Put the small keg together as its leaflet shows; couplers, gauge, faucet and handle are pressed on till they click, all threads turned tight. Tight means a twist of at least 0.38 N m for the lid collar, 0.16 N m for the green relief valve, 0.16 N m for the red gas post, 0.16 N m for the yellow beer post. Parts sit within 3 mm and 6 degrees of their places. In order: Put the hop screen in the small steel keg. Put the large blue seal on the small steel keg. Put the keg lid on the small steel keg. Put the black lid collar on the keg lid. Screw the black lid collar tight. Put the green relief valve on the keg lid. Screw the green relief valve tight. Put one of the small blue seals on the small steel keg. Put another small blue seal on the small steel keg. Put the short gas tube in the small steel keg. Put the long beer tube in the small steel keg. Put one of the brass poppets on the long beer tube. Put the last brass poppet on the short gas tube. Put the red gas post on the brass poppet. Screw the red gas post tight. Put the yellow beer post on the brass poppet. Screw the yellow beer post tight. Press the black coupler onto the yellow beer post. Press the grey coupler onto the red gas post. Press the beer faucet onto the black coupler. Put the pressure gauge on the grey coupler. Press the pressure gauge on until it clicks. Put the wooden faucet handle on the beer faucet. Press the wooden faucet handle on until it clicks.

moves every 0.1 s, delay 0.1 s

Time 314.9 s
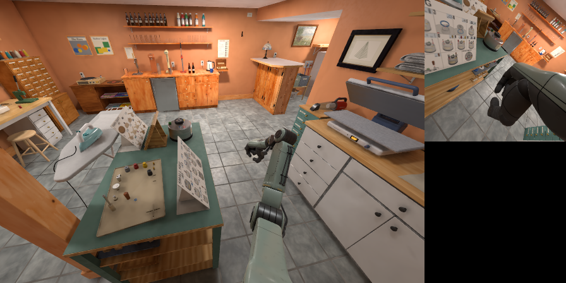C536 R556644407498600505450494586005t522539629i524574630m508552590r487549580e546628311 E557536

R448489493
R448488493
R449489492499499501500
R449488493
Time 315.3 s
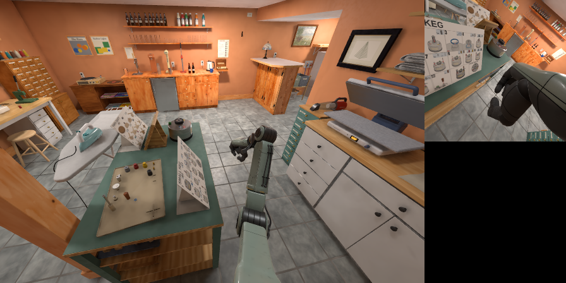C536 R533639404498600505450495586005t522539629i524574630m508552590r487549580e534634311 E557536

R449489493500499500500
R449490493500499500500
R449491493
R448491493499499500500
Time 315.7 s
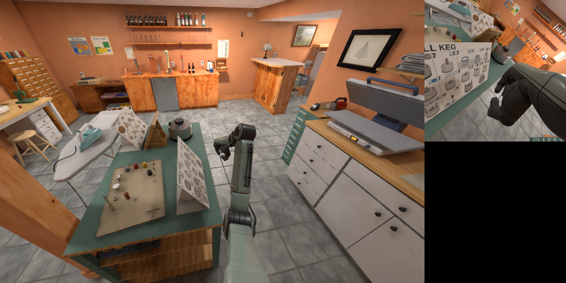C536 R510634401498600505449495586005t522539629i524574630m508552590r487549580e522636312 E557536

R448493492
R448494492500499501500
R448496492
R448497492500499500500
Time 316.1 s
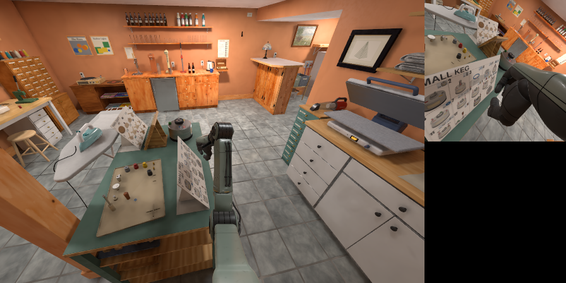C536 R487631398498600504448495585005t522539629i524574630m508552590r487549580e509637312 E557536

R448499492500499500500
R448501493
R449504492
R449506492500499500500
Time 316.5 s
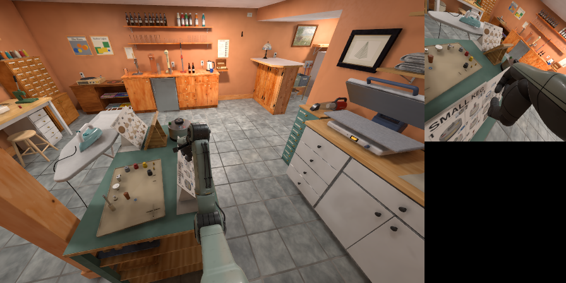C536 R463630394498600504447495585005t522539629i524574630m508552590r487549580e496637311 E557536

R449508492
R449510491
R450514491501499501500
R451516492
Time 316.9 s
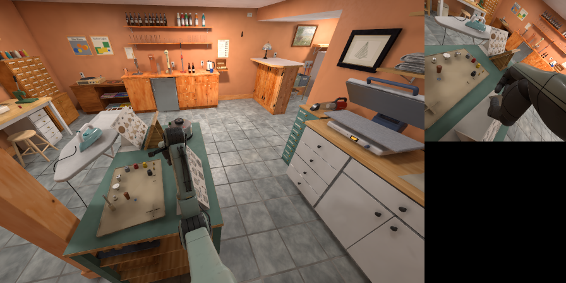C536 R440634391498600504446496584005t522539629i524574630m508552590r487549580e484637307 E557536

R452519492
R453522492500499500500
R454525492
R456527492
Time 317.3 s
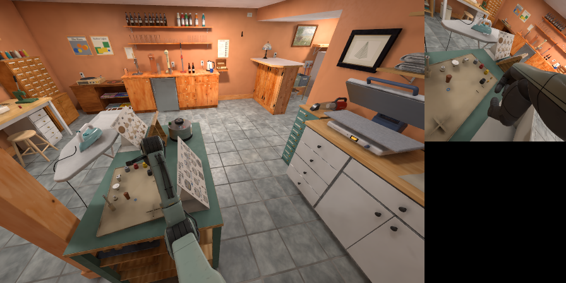C536 R418642387498600504445496583005t522539629i524574630m508552590r487549580e474637302 E557536

R459531492
R461534493501499501500
R465537494
R468541494
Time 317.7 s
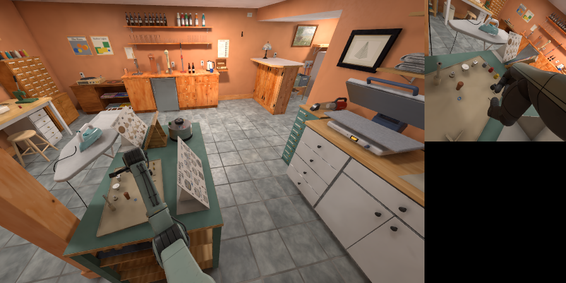C536 R399656384498600504444496583005t522539629i524574630m508552590r487549580e466638297 E557536

R473544495
R477546496500499501500
R482549497
R487549498
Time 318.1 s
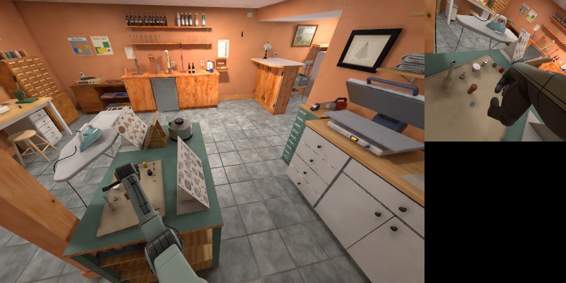C536 R386676381498600504444496582005t522539629i524574630m508552590r487549580e462638293 E557536

R493543499501500501500
R497536500
R500527501
R500518501
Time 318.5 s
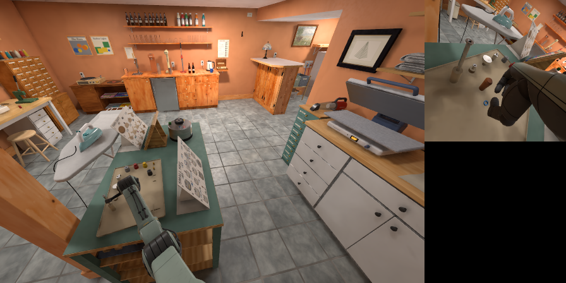C536 R382695380498600504443496582005t522539629i524574630m508552590r487549580e461639292 E557536

R500509500
hold
R501500500
hold
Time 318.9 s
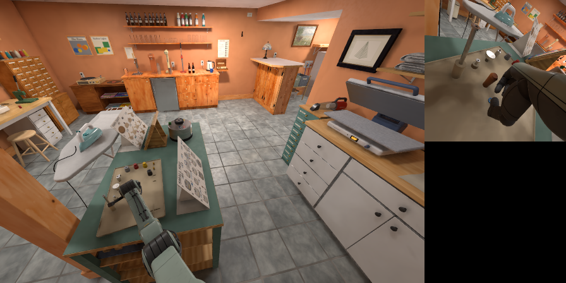C536 R381700380497600504443495582005t522539629i524574630m508552590r487549580e461639292 E557536

R501500500500499500500
hold
hold
hold
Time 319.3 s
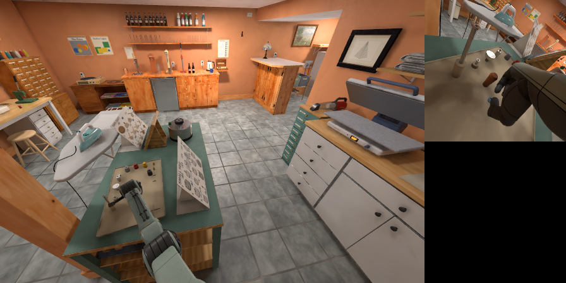C536 R382700380497600504443495582005t522539629i524574630m508552590r487549580e461639292 E557536

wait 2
R500506501
R500513501
R500514501
R500510501
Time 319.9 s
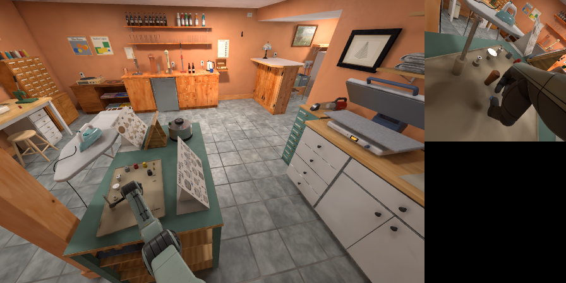C536 R382704381497600504442495582005t522539629i524574630m508552590r487549580e461638292 E557536

R501505500
hold
Rt500499500
R500501500
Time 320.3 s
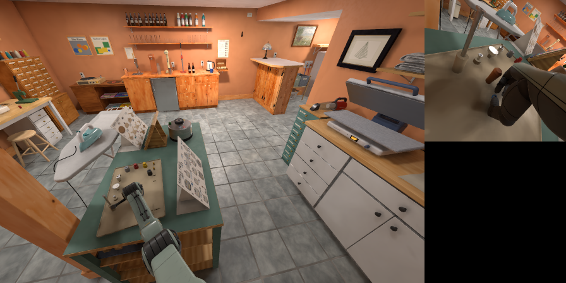C536 R382706381497600504443495582004t522540628i524574630m508552590r487549580e461638293 E557536

hold
Rt500503500i500497500
Rt500505500i500495500
hold
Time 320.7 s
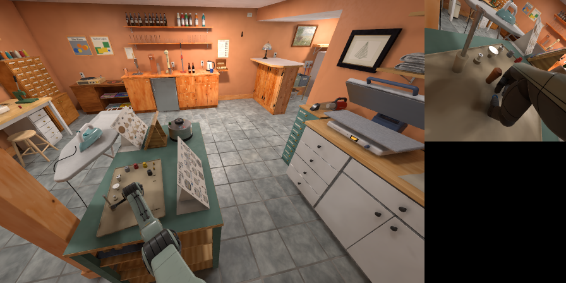C536 R382706381497600504443495582003t522540628i524572631m508552590r487549580e461638293 E557536

Ri500495500
Rt500502501i500495500
Rt500502501i500499500
Rt500503500i500501499
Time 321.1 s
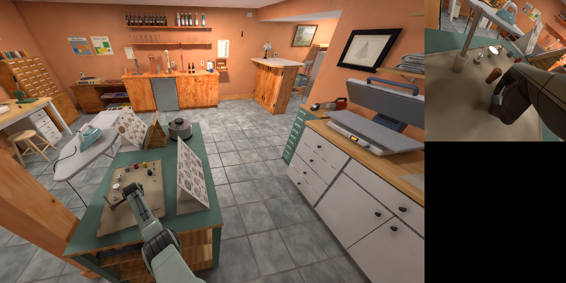C536 R382706381497600504443495582000t522544628i524567631m508552590r487549580e461637293 E557536

Rt500504500
Rt500504500
hold
Rt500499500i500499500m500500499
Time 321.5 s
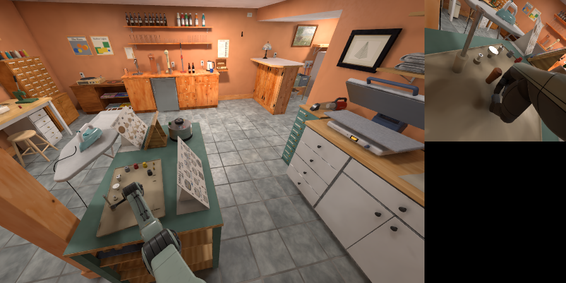C536 R382706381497600504443495582000t522549628i524569630m508552590r487549580e461637293 E557536

Rt500499500i500498500m500500497r500500497
Rm500500496
Rr500500496
Ri500499500m500500497
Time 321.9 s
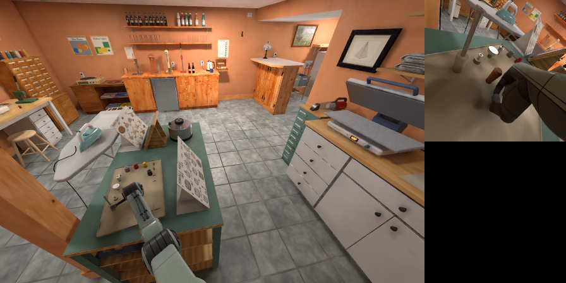C536 R382706381497600504443495582000t522549628i525567630m508552586r487549577e461637293 E557536

Rr500501498
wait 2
Rt500496501i499503500m500500502r500499502
Rt500492501i499506500m500499504r500499505
Rt500491501i499507500m500499504r500499505
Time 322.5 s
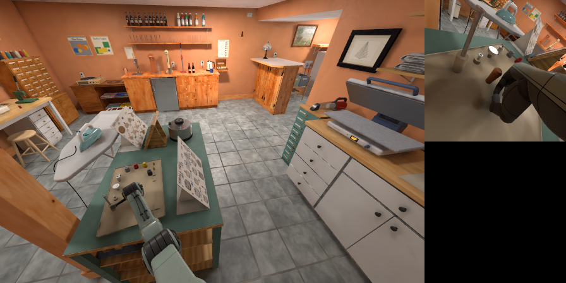C536 R382706381497600504443495582000t522548628i525567630m508552585r487549575e461637293 E557536

Rt500492501m500500503
Rt501494501m500501502
Rt501495501
Rt500496501
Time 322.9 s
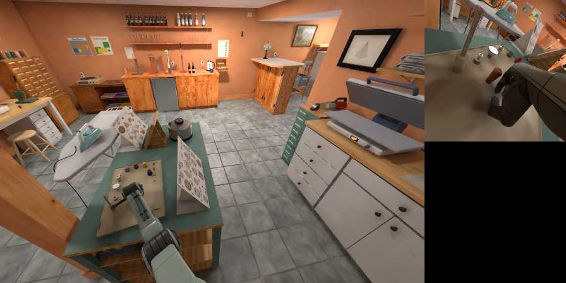C536 R382706381497600504443495582004t522540628i524574630m508552589r487548580e461637293 E557536

R500497500
R500490500t500499501
R499485500t500502500
R500486500t500503500
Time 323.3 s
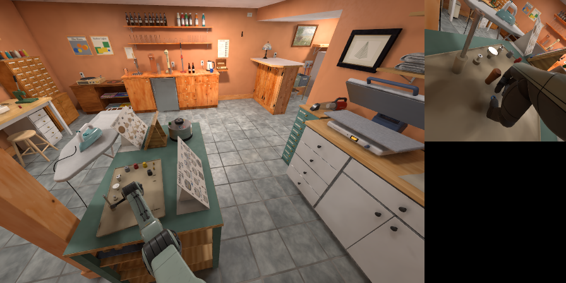C536 R382704381497600504443495582008t522536629i524574630m508552590r487548580e461638292 E557536

R500491500
R500496500
hold
hold
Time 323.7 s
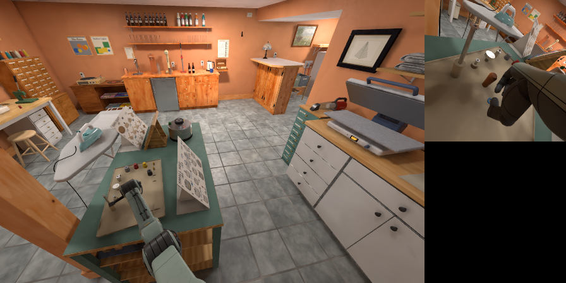C536 R382700381497600504443495582005t522539629i524574630m508552590r487548580e461638292 E557536

R500500500500505500500
R500500500500509500500
R500500500500507500500
hold
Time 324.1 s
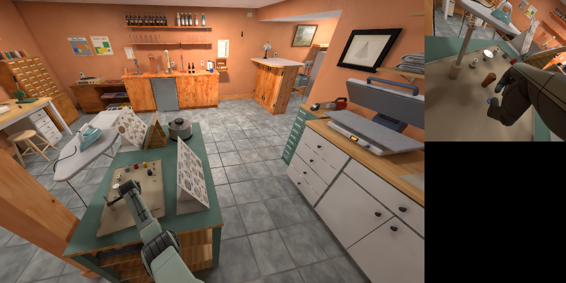C536 R382700381497600504448495586005t522539629i524574630m508552590r487548580e460638291 E557536

hold
hold
hold
hold
R501507499
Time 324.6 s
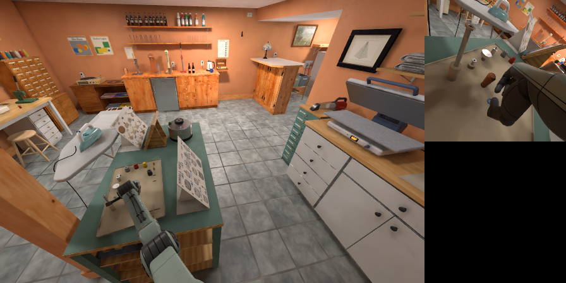C536 R382700381497600504450495587005t522539629i524574630m508552590r487548580e460638291 E557536

R502513498
R502514498
R500510499501500500500
R500506500
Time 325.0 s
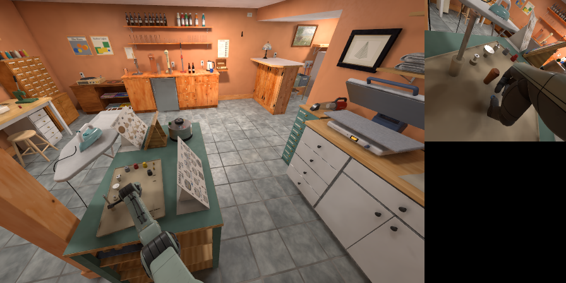C536 R382705380498600504450495587005t522539629i524574630m508552590r487548580e460638291 E557536

hold
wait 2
Rt500502500i500497501
Rt500503500i501495501
Rt500504500i501495500
